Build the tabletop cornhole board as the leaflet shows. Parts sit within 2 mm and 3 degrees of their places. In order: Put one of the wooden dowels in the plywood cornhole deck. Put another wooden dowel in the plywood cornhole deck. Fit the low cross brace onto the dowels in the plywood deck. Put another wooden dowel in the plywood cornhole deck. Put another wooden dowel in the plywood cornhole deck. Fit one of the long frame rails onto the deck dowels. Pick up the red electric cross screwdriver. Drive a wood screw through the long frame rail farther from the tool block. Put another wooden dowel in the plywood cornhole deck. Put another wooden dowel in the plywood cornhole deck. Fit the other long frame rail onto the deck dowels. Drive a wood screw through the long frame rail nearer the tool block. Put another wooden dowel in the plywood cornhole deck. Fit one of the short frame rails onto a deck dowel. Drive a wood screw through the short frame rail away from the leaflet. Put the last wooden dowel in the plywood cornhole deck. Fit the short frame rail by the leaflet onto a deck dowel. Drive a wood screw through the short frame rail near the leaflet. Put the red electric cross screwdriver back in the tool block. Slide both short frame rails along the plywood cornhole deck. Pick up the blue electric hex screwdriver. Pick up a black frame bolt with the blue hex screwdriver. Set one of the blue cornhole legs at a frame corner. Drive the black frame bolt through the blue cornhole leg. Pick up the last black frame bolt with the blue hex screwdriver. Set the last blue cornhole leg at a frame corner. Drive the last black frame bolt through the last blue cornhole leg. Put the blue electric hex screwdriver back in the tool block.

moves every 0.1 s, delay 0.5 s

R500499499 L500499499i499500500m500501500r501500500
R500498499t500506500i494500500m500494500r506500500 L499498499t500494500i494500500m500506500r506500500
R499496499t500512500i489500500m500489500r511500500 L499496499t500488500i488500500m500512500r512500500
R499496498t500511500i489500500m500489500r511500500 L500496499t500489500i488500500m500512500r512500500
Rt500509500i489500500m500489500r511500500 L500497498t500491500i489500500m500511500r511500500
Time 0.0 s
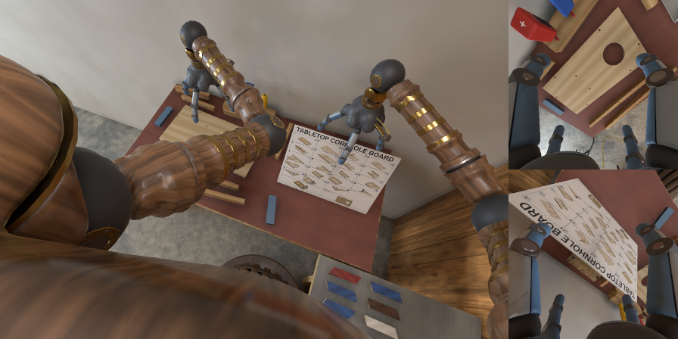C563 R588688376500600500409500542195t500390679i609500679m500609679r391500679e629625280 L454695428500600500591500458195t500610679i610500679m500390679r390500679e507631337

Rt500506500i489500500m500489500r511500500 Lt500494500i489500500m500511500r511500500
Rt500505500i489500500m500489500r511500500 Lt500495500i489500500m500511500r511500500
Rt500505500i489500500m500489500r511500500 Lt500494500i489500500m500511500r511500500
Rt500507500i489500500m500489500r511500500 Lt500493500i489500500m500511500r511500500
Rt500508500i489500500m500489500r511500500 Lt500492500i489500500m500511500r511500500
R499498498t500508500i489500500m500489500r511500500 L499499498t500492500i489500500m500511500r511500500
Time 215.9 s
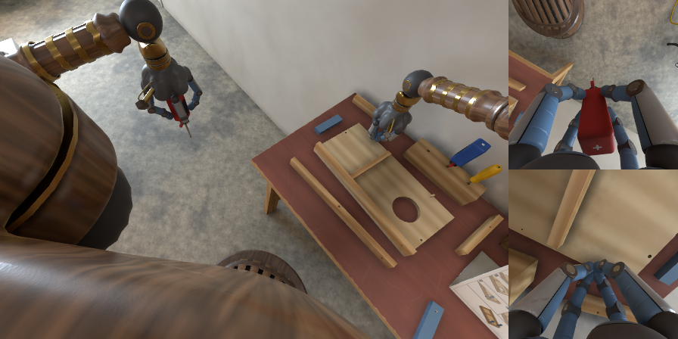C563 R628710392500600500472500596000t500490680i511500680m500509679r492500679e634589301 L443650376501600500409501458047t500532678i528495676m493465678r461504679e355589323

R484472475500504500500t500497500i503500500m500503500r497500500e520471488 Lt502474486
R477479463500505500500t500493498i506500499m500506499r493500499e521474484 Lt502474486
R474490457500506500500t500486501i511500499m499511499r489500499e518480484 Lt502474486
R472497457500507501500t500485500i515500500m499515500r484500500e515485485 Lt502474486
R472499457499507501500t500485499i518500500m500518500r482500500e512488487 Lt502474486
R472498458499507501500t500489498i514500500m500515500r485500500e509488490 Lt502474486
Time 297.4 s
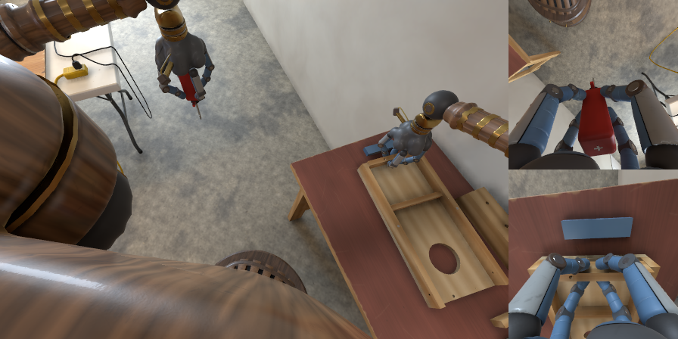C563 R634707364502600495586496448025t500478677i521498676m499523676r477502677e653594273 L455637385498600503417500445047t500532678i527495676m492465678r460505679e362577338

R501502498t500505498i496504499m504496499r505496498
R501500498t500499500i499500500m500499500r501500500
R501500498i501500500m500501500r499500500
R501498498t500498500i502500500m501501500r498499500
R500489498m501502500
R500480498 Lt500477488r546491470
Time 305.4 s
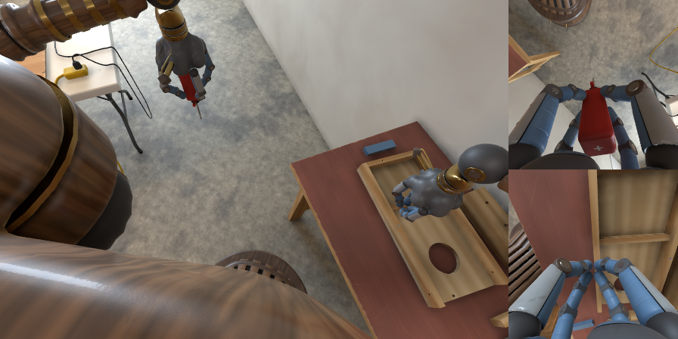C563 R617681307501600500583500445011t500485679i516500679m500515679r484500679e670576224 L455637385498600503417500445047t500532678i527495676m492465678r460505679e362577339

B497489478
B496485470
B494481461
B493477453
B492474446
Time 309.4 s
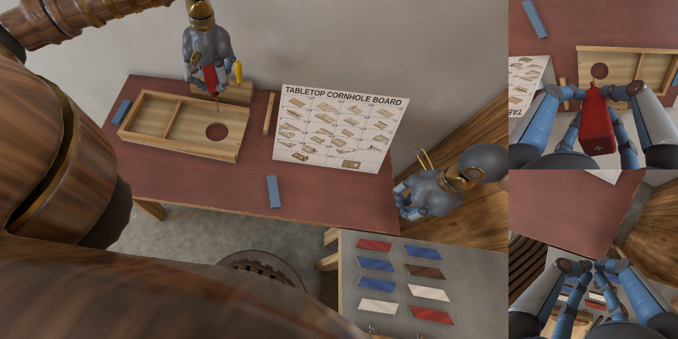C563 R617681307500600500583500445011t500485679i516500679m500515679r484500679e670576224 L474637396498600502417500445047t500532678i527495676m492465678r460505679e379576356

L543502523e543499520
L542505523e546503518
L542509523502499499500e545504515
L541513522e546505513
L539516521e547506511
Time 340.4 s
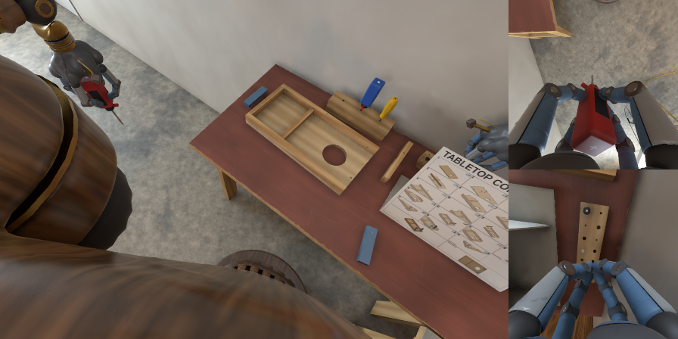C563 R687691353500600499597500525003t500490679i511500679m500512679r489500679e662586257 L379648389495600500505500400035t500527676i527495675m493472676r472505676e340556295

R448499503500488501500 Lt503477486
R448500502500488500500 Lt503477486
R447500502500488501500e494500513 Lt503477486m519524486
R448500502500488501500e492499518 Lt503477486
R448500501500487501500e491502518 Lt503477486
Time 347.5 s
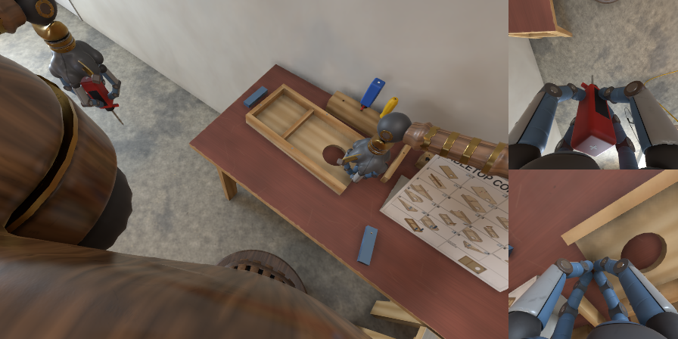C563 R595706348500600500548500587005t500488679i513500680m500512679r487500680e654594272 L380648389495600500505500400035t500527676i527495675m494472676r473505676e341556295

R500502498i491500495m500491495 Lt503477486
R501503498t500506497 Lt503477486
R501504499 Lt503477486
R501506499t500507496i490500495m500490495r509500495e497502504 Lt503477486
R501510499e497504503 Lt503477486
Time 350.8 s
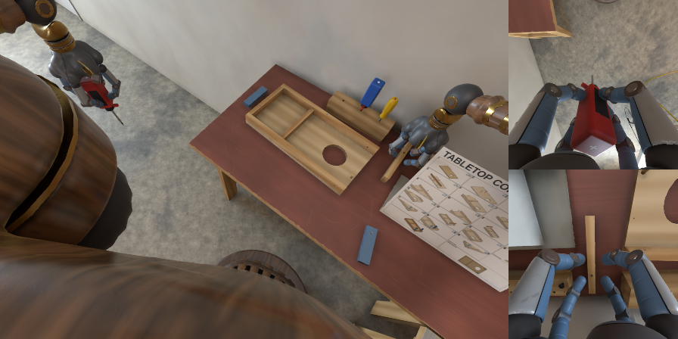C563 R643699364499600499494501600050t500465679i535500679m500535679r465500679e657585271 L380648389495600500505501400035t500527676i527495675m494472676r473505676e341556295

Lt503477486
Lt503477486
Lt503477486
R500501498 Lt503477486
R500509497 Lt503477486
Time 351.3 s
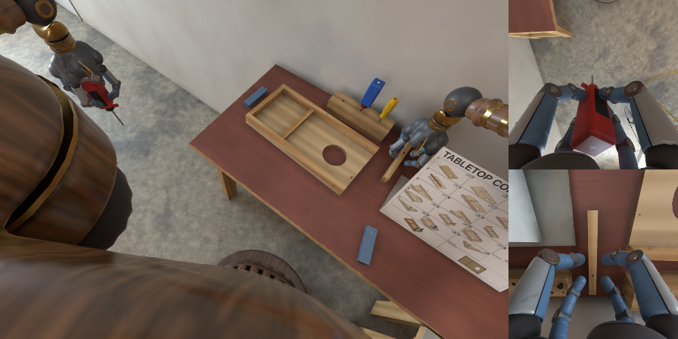C563 R644701365500600500494500600050t500465679i535500679m500535679r465500679e657585271 L380648389495600500505501400035t500527676i527495675m494472676r473505676e341556295

R500516497501501500500 Lt503477486
R500518498 Lt503477486
R501517498500500500500 Lt503477486
R501514498 Lt503477486
R500511499 Lt503477486
R499507499 Lt503477486
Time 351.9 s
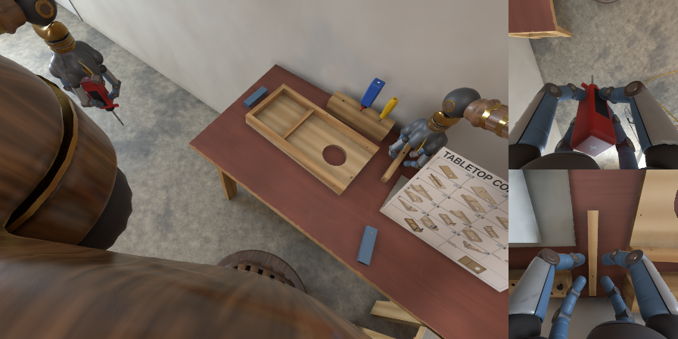C563 R644704364500600500494500600050t500465679i535500679m500535679r465500679e656588271 L380648389495600500505500400035t500527676i527495675m494472676r473505676e341556295

Lt503477486
Lt503477486
Lt503477486
Rt500503500i498500500m500497500r504500500 Lt503477486
Rt500505500i495500500m500495500r506500500 Lt503477486
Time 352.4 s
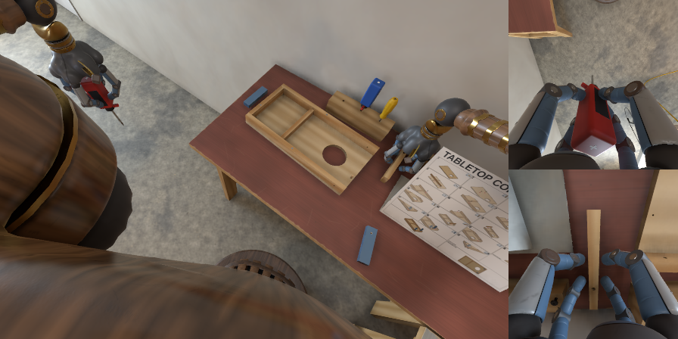C563 R643712364500600500494500600050t500465679i535500679m500535679r465500679e654593272 L380648389495600500505500400035t500527676i527495675m494472676r473505676e341556295

Rt500505500m500495500 Lt503477486
Rt500505500i495500500m500495500r506500500 Lt503477486
Rt500505500i495500500m500495500r506500500 Lt503477486
Rt500505500i495500500m500495500r506500500 Lt503477486
Rt500505500i495500500m500495500r506500499 Lt503477486
Rt500505500i495500500m500494500r507500499 Lt503477486
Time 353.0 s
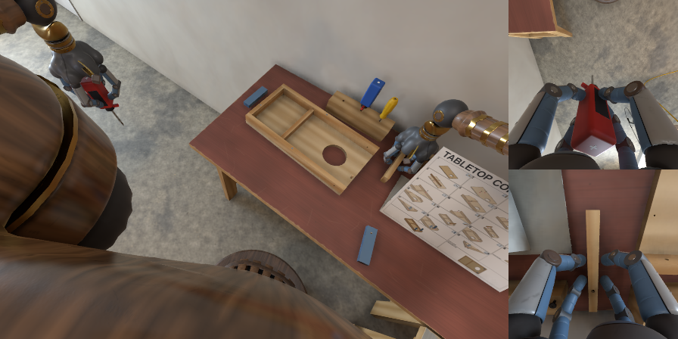C563 R643712364500600500494500600040t500470679i531500679m500530679r470500679e654593272 L380648389495600500505500400035t500527676i527495675m494472676r473505676e341556295

Rt500502499i497500498m500496498r505500498 Lt503477486
Rt500505497i491499495m499491495r509501495 Lt503477486
Rt500508495i486499492m499486492r514502492 Lt503477486
Rt500509495m498486492 Lt503477486
Ri488497494m497487493 Lt503477486
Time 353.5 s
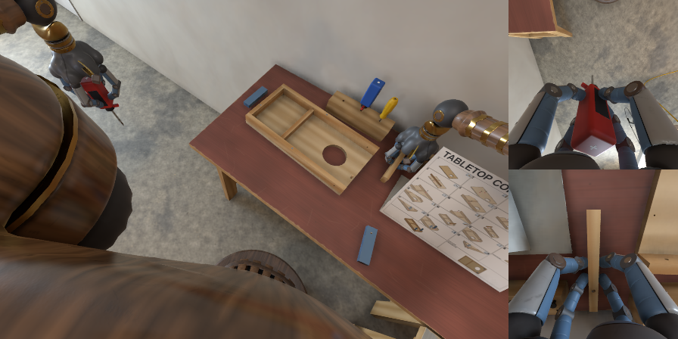C563 R643712364500600500494500600030t500476679i526500680m501526680r476499680e654593272 L380648389495600500505500400035t500527676i527495675m494472676r473505676e341556295

Rm496489494r512504494 Lt503477486
Ri489495495 Lt503477486
Rm495489495 Lt503477486
Lt503477486
R501498499i489494495r512505494 Lt503477486
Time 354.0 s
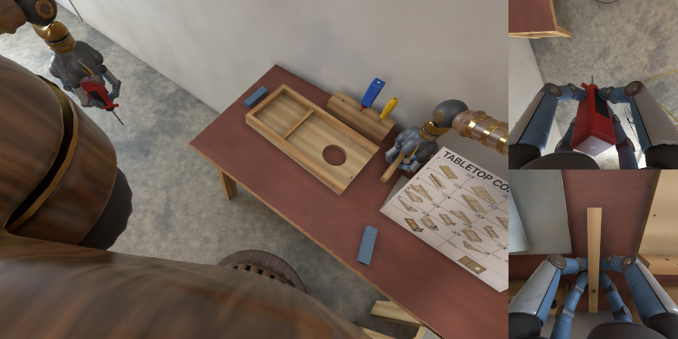C563 R643712364500600500494500600025t500477678i523502677m502522677r479498678e654593272 L380648389495600500505500400035t500527676i527495675m494472676r473505676e341556295

R501491499e501493502 Lt503477486
R500481499i489493495m494489494r511506494e503487502 Lt503477486
R500469498e506482498 Lt503477486
R499461500e506479499 Lt503477486
R490464508i489492494m493489494r511507494e500482508 Lt503477486
R478472517500501501500e493488517 Lt503477486
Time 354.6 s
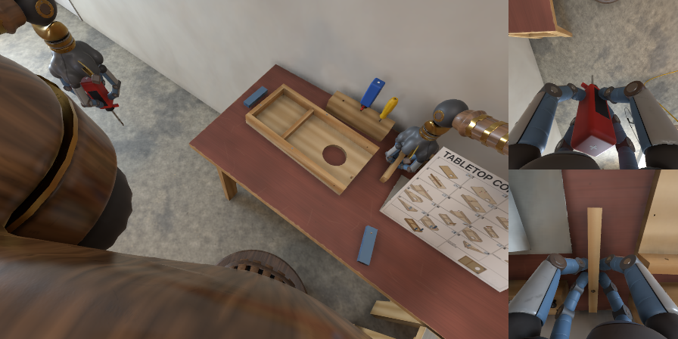C563 R643710364500600500494500600025t500478678i523502677m502522678r479498678e655591272 L380648389495600500505500400035t500527676i527495675m494472676r473505676e341556295

R467483522e486495526 Lt503477486
R461491520500501500500i490491494r511508494e484499526 Lt503477486
R458496504500501500500e489500518 Lt503477486
R459497486500501500500e498499503 Lt503477486
R462498473500501500500t501508496m492489495e504497494 Lt503477486
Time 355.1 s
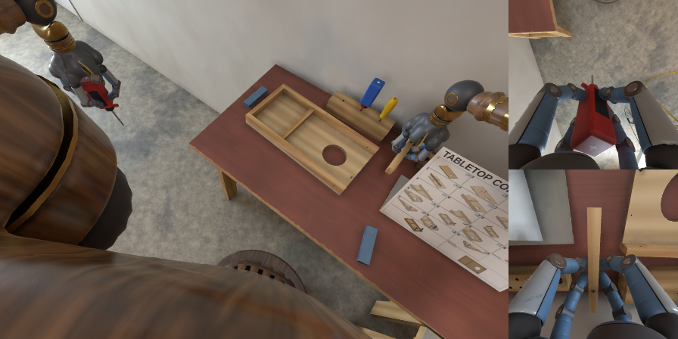C563 R638693368500600501495499600025t500477678i523502677m502522677r479498678e656581274 L379648389495600500505501400035t500527676i527495675m494472676r473505676e340556295

R465499466500501501500e505498493 Lt503477486
R466501465500501501500e505500492 Lt503477486
R469503469t501509495i490491495m491489494r512509494e503501495 Lt503477486
R479510479 Lt503477486
R490514490 Lt503477486
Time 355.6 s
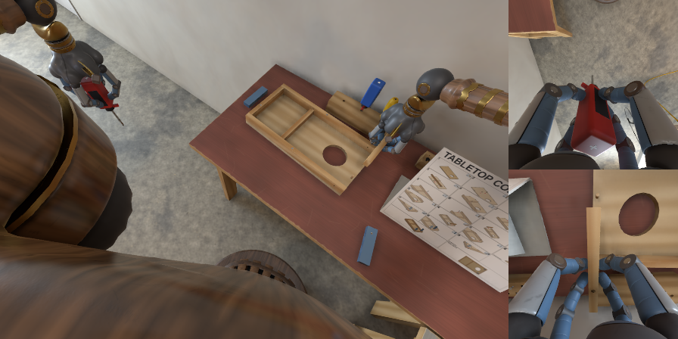C563 R616691368501600500497500600025t500477678i523501677m502522677r479498678e654579278 L380648389495600500505500400035t500527676i527495675m494472676r473505676e341556294

R497510496 Lt503477486
Lt503477486
Lt503477486
R501499498500501500500 Lt503477486
Lt503477486
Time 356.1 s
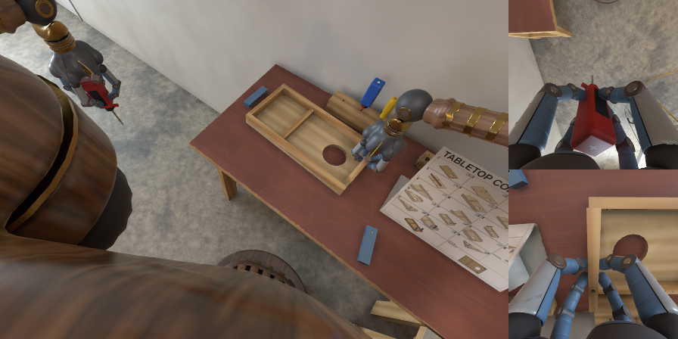C563 R602694355500600500498500600025t500478678i523502677m502522678r479498678e655581275 L380648389495600500505500400035t500527676i527495675m494472676r473505676e341556295

Lt503477486
Lt503477486
R500499499 Lt503477486
R500500499 Lt503477486
R501502500498499501500 Lt503477486
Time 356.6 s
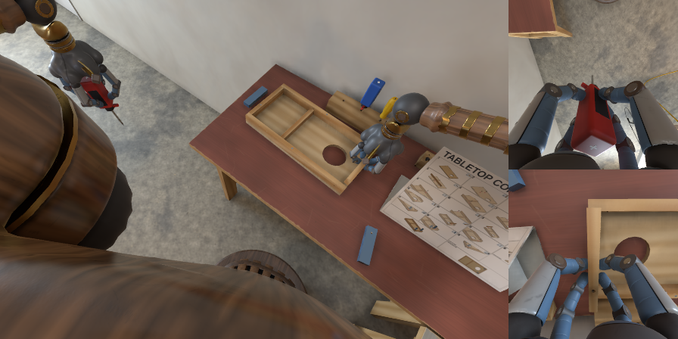C563 R602695355500600500499500600025t500478678i523502677m502522678r479498678e655582275 L380648389495600500505501400035t500527676i527495675m494472676r473505676e341556295

R502504500495499503500 Lt503477486
Lt503477486
Lt503477486
R501499499 Lt503477486
Lt503477486
Lt503477486
R501503498 Lt503477486
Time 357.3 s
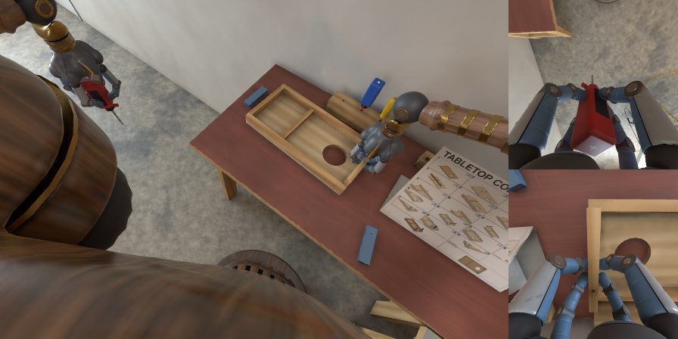C563 R602697355497600496498504600025t500478678i523502677m502522678r479498678e654583277 L380648389495600500505500400035t500527676i527495675m494472676r473505676e341556295

R502506499 Lt503477486
R502507499 Lt503477486
R501506499501500499500 Lt503477486
R500506498502500498500e497501504 Lt503477486
R500506498502500498500e497501504 Lt503477486
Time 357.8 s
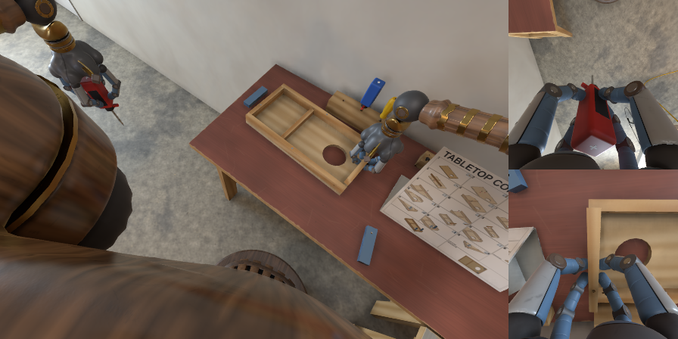C563 R602697355497600496498504600025t500478678i523502677m502522678r479498678e654584277 L380648389495600500505501400035t500527676i527495675m494472676r473505676e341556295

R500507498502500498500e498503502 Lt503477486
R500508498502500499500e498505502 Lt503477486
R500508499 Lt503477486
R500508499 Lt503477486
R500508498 Lt503477486
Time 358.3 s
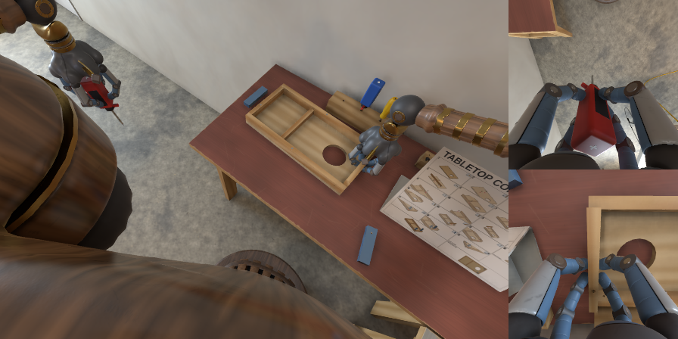C563 R603702355499600497498503600025t500478678i523502677m502522678r479498678e653585277 L380648389495600500505500400035t500527676i527495675m494472676r473505676e341556295

R500509498 Lt503477486
R501508498 Lt503477486
Lt503477486
Lt503477486
Rt501509495m490489494 Lt503477486
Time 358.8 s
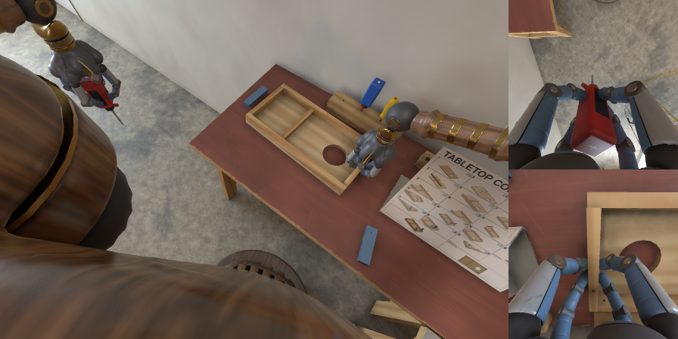C563 R603705355501600499498501600025t500478677i523502677m502522678r479498678e653587277 L380648389495600500505501400035t500527676i527495675m494472676r473505676e341556295

Rt501509495r511510494 Lt503477486
Rt501509495 Lt503477486
R500506498500500499500t501509495 Lt503477486
Rt501508496 Lt503477486
Rt501508496 Lt503477486
R501505498t501506497i492496497m493492496r509504496 Lt503477486
R501503498t500502499i497498499m497497499r503502499 Lt503477486
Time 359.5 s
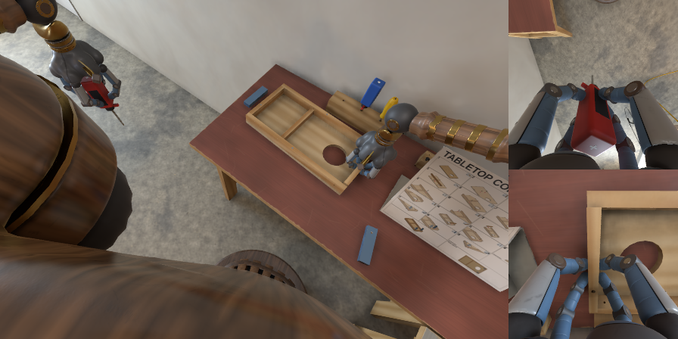C563 R603706355501600499498501600024t500478677i523502677m502522677r479498677e653588278 L380648389495600500505501400035t500527676i527495675m494472676r473505676e341556296

R501500498t500499500i501500500m500501500r499500500 Lt503477486
Rt500499500m500501500 Lt503477486
R500499499t500498500i502499500m499502500r498501500 Lt503477486
R500490499m499502500r498501500 Lt503477486
R500480498t500499500r498501500e503487500 Lt503477486
R501478498m499501500e503486500 Lt503477486
R500482498e502490500 Lt503477486
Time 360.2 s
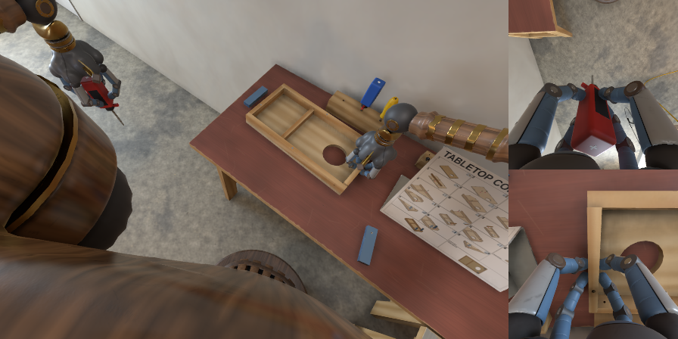C563 R603706355501600499498501600027t500476677i524503677m503523677r478497678e652588278 L380648389495600500505500400035t500527676i527495675m494472676r473505676e341556295

R501490499t500498501i501499501m499502501r496501501e501495500 Lt503477486
Rt500497501i502499501m499503501r495501501e499499502 Lt503477486
Ri503499501m499503501r496501501 Lt503477486
Rt500498501m499502501 Lt503477486
Rt500502501i498499501m499499501r502501501 Lt503477486
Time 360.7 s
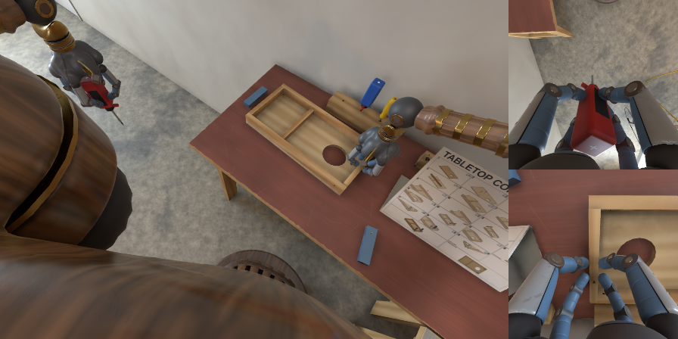C563 R603698355502600499498501600031t500475677i525502677m502525677r476498678e654583277 L380648389495600500505501400035t500527676i527495675m494472676r473505676e341556295

R500499498t500504500i496499500m499496500r505501500 Lt503477486
Rt500505500m499495500 Lt503477486
Rt500505500i495500500m500495500r506500500 Lt503477486
Rt500504500i495500500m500495500r505500500 Lt503477486
Rt500505500m500495500r505500500 Lt503477486
Rt500505500i495500500m500495500r506500500 Lt503477486
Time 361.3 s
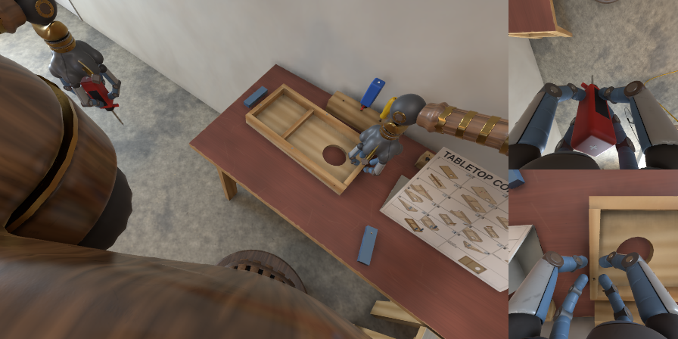C563 R603697355501600499498501600035t500473679i527500679m500528679r472500679e654582277 L380648389495600500505500400035t500527676i527495675m494472676r473505676e341556295

Rt500505500i495500500m500495500r506500500 Lt503477486
Rt500505500i495500500m500494500r506500500 Lt503477486
Rt500505500i494500500m500494500r506500499 Lt503477486
Rt500505500i495500500m500494500r506500500 Lt503477486
Rt500505500i494500500m500494500r506500500 Lt503477486
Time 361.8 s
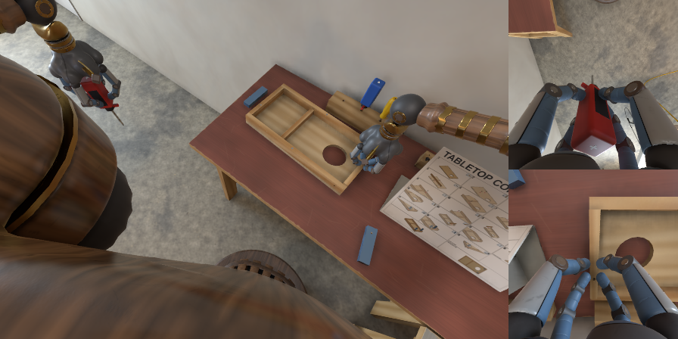C563 R603697355501600499498501600020t500480679i521500679m500520679r480500679e654582277 L380648389495600500505500400035t500527676i527495675m494472676r473505676e341556295

Rt500505499i494500499m500493499r506500499 Lt503477486
Rt500506499i493500499m500493498r506500498 Lt503477486
R499499497t500504498i495500497m500494497r507500497 Lt503477486
R491500490501500501500t500506497i492500496m500491495r510500495 Lt503477486
R484501482 Lt503477486
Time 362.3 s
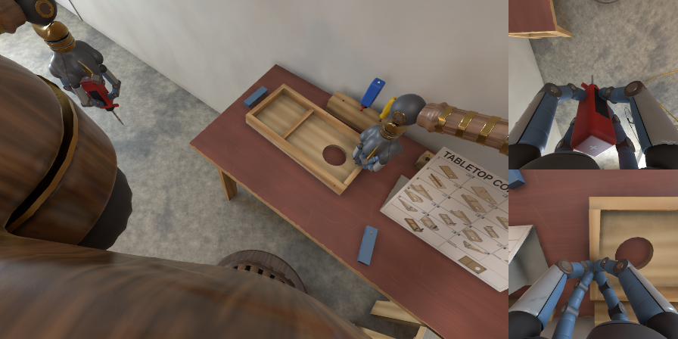C563 R603697355501600499498501600006t500488679i514500680m500513680r488500680e654582277 L380648389495600500505500400035t500527676i527495675m494472676r473505676e341556295

R484503481501500501500t500506497i492500496 Lt503477486
R488505485e500503499 Lt503477486
R494508492 Lt503477486
R499510497 Lt503477486
R500513498t500505497m500492496r508501496 Lt503477486
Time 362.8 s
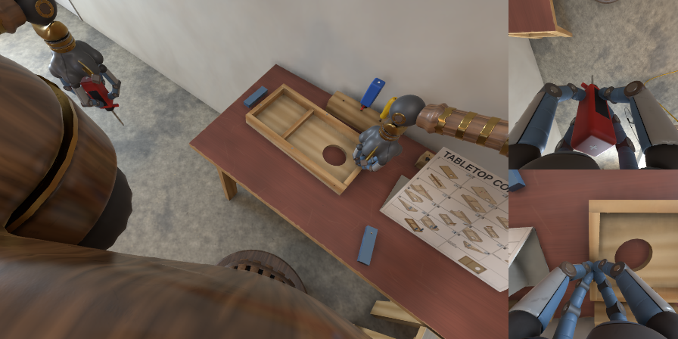C563 R600698352501600500498500600003t500489680i512500680m500511680r489500681e655583275 L380648389495600500505500400035t500527676i527495675m494472676r473505676e341556295

R500517498 Lt503477486
R500519498 Lt503477486
R500519498t500508496i489500494m500488494r512501494 Lt503477486
R500518498m500489494 Lt503477486
Lt503477486
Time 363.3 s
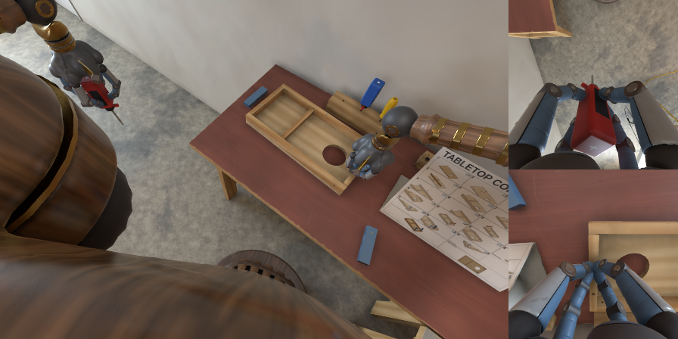C563 R596700348501600501498499600002t500489680i512500680m501511680r490500680e655584275 L380648389495600500505501400035t500527676i527495675m494472676r473505676e341556296

Ri489501494m500489494r512501494 Lt503477486
Rt500510495i487501493m499487493r514500493 Lt503477486
R499516497i486501492m499486492r515501492 Lt503477486
R499519497t500511494i485501491m499485491r517501491 Lt503477486
R499521497 Lt503477486
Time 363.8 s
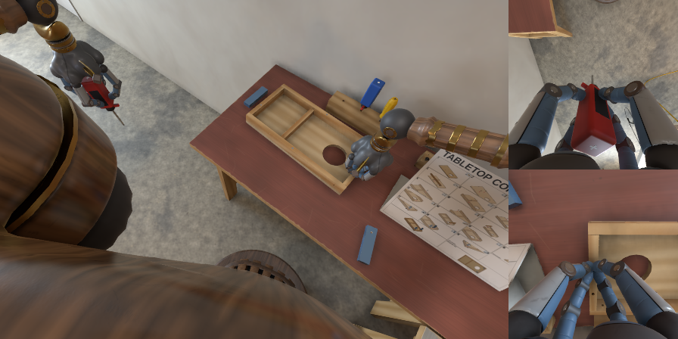C563 R596702349501600501498499600002t500489680i511499680m501510680r490500680e655586276 L380648390495600500505501400035t500527676i527495675m494472676r473505676e342556297

Lt503477486
R499521497i485500492 Lt503477486
Lt503477486
Lt503477486
R499519498r516500491 Lt503477486
R499508498t500507496i490500494m499490494r511500494e499502501 Lt503477486
R499497497t500500498i498500497m499499497r501500497e501495500 Lt503477486
R499491498t500495499i504500499m499505499r495500499 Lt503477486
R500489498i504500499m500505499r495500499 Lt503477486
R500492497 Lt503477486
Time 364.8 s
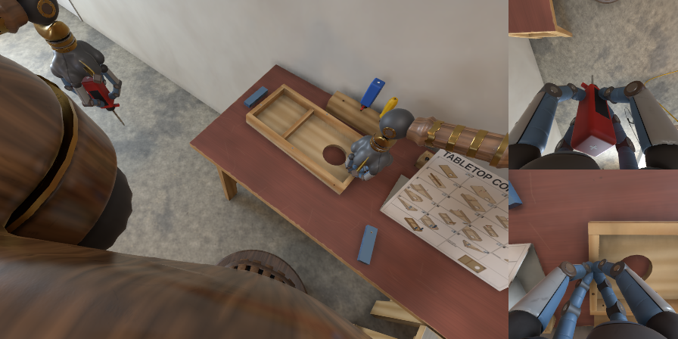C563 R596702349501600501498499600001t500490680i511500680m501510680r490500680e655586276 L380648390495600500505501400035t500527676i527495675m494472676r473505676e342556297

Lt503477486
Lt503477486
Lt503477486
Lt503477486
Lt503477486
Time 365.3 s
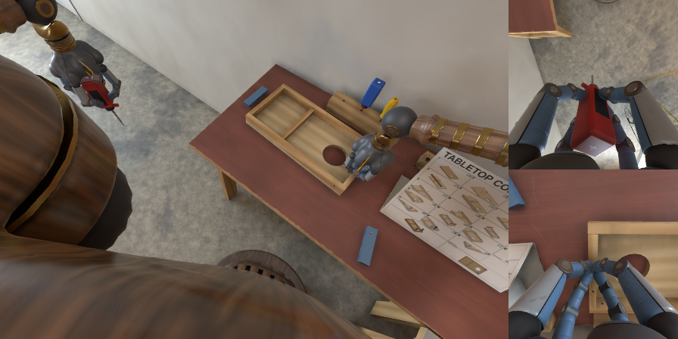C563 R595699347500600500498500600010t500485679i514500678m500515678r486500679e655583274 L380648389495600500505500400035t500527676i527495675m494472676r473505676e341556295

R500497498 Lt503477486
R501486495 Lt503477486
R504476490500501500500 Lt503477486
R510480475500504500500e513485481 Lt503477486
R515490461500507500500e517489470 Lt503477486
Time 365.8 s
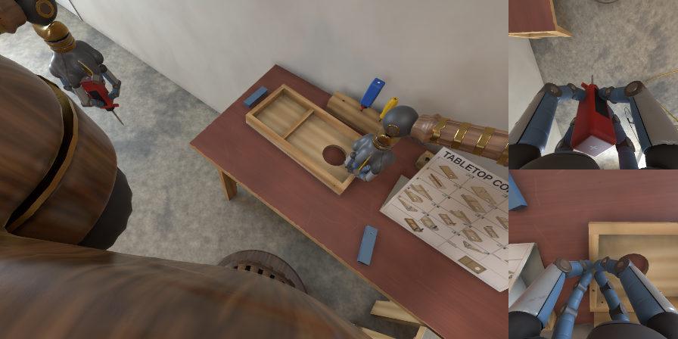C563 R595699347500600500498500600012t500485679i515500678m500516679r484500679e655584274 L380648389495600500505500400035t500527676i527495675m494472676r473505676e341556295

R518496454500508501500e518494462 Lt503477486
R517499455500507501500e516495462 Lt503477486
R514500464499506500500e511499470 Lt503477486
R509501476499504500500e506501481 Lt503477486
R504501488e502499493 Lt503477486
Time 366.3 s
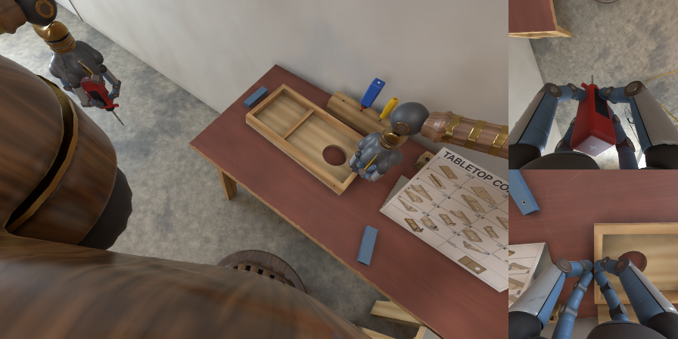C563 R599691337501600500504500600012t500485679i515500678m500516679r484500679e661577265 L380648389495600500505500400035t500527676i527495675m494472676r473505676e341556295

Lt503477486
Lt503477486
Lt503477486
Lt503477486
Lt503477486
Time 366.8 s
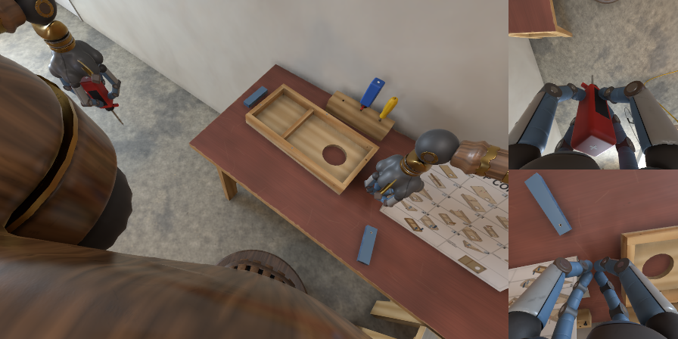C563 R605690322500600500513500599012t500485679i515500678m500516679r484500679e667575250 L380648389495600500505501400035t500527676i527495675m494472676r473505676e341556296

R501500498 Lt503477486
R501500498 Lt503477486
Lt503477486
Lt503477486
Lt503477486
